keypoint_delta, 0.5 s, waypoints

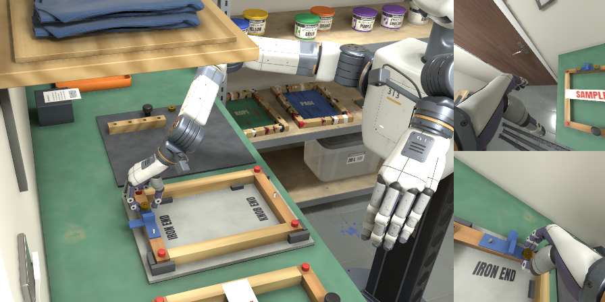R -165 861 1031, 0 100 0, -99 0 -16, 28, tips 14 25 124, 24 68 126, 6 68 126, -10 39 62, -22 39 56. L 265 512 612, 0 100 0, 59 0 81, 96, tips 15 12 123, 21 -106 124, 4 -106 125, -13 -107 122, -28 -104 102. Base. Camera 924, 3 56 83, 100 -5 0

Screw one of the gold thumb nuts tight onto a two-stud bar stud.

R500500501472500520527499477t500506500i500494500m501495500r500501503l501500504 L500500500 B500500500
